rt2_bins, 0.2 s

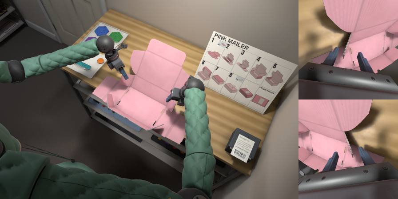R 733 -447 94, 0 37 -93, 44 -84 -33, 63. L 731 -127 95, 2 -39 -92, -44 -83 34, 60. Base. Camera 216 -646 1095, 40 28 -87, 54 -84 -2

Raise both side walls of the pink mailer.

0 119 117 141 98 118 133 122 113 144 143 138 103 116 128 128 128 128
